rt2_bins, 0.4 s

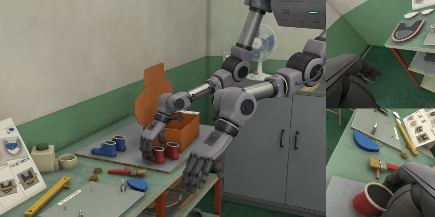R 489 -339 45, -9 1 -100, 99 11 -8, 28, tips 15 25 124, 22 66 125, 5 69 125, -13 70 122, -32 65 110. L 688 213 197, 0 0 -100, -100 0 0, 96, tips 15 12 123, 26 -105 124, 5 -106 125, -16 -106 122, -40 -102 103. Base. Camera 1360 1037 686, -53 -80 -26, -83 55 -1

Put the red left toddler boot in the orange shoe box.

0 117 118 179 128 125 139 227 128 128 128 128 127 127 128 127 128 128 127 128 128 128 128 128 128 128 128 128 128 0 128 128 128 128 128 128 128 128 128 128 128 128 128 128 128 128 128 128
